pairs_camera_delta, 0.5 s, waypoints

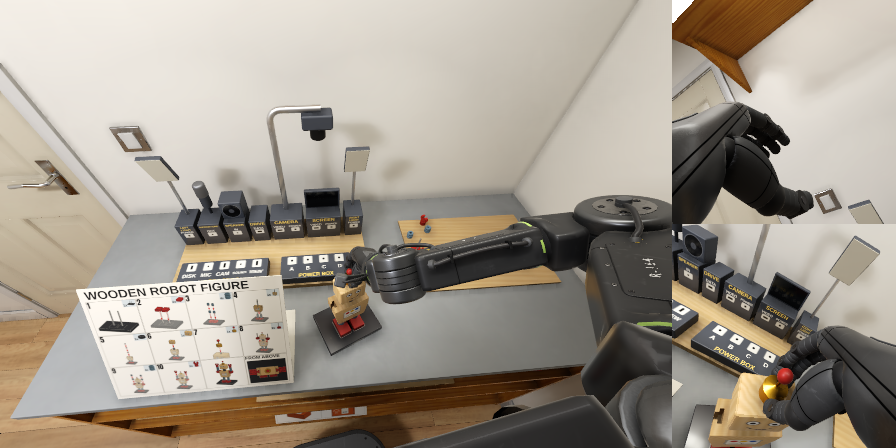R 33 116 588, -26 65 72, -3 -74 67, 19, tips 12 23 104, 20 56 105, 5 54 105, -8 36 47, -19 35 43. L -441 -66 288, 1 -20 98, 26 95 19, 50, tips 13 -8 104, 17 -71 106, 3 -70 105, -11 -71 102, -23 -72 92. Base. Head -12 48. Camera 1600, 0 -67 -74

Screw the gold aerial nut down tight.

R: position x=+0 y=-1 z=-1 rotation rx=-0.5 ry=-30.9 rz=-34.5 grip=+9 thumb thumb_x=+0 thumb_y=-4 thumb_z=+0 index index_x=+0 index_y=+4 index_z=+0 middle middle_x=+0 middle_y=+5 middle_z=+0 ring ring_x=+0 ring_y=+0 ring_z=+0 little little_x=+0 little_y=+0 little_z=+0 | L: position x=+0 y=+0 z=+0 rotation rx=+0.0 ry=+0.0 rz=+0.0 thumb thumb_x=+0 thumb_y=+0 thumb_z=+0 index index_x=+0 index_y=+0 index_z=+0 middle middle_x=+0 middle_y=-1 middle_z=+0 ring ring_x=+0 ring_y=+0 ring_z=+0 little little_x=+0 little_y=+1 little_z=+0 | base forward=+0 left=+0 turn_left=+0.0
